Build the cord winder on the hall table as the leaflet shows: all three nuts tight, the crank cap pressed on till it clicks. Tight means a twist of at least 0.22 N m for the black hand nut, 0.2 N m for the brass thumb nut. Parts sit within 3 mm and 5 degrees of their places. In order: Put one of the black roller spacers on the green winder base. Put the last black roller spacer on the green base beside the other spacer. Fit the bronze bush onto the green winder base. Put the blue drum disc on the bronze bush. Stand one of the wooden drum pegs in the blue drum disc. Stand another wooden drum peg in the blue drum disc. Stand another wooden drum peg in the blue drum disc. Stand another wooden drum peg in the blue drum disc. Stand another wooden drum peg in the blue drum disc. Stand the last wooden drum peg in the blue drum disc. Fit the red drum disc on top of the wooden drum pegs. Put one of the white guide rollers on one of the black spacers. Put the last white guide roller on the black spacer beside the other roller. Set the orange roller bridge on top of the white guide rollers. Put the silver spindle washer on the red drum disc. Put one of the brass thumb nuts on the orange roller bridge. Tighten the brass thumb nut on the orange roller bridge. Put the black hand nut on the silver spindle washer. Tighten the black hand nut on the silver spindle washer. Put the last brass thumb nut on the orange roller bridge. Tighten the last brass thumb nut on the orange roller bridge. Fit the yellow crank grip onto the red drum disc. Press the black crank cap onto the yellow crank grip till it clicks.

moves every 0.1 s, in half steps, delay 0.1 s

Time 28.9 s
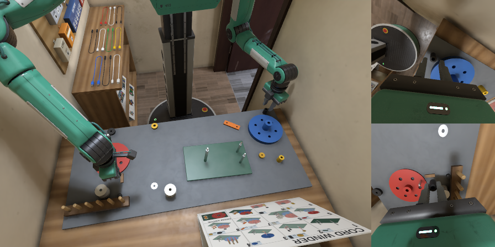C557 R439688316500600500525499403018e384570356 L600701404500600499546499411032e564651491

R607476531e552500470
R607474531502498498500e556498471
R605474531
R605476531
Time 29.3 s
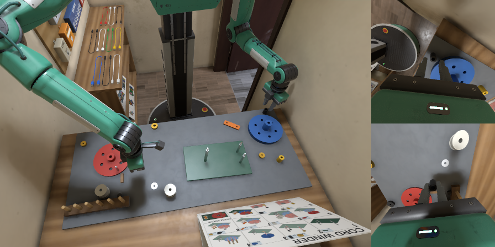C557 R461683322501600500525500403018e396570349 L600701404500600499546499411032e564652491

R605476531
R605476529
R607474529
R605476531e585500478
